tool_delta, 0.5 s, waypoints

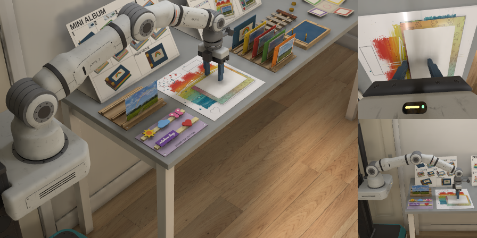R 144 1261 1768, 6 100 -6, 74 -9 -67, 54. Base. Camera 1286, 1 64 77, 100 -1 0

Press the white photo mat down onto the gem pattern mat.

R499506505501500500500 B500500500
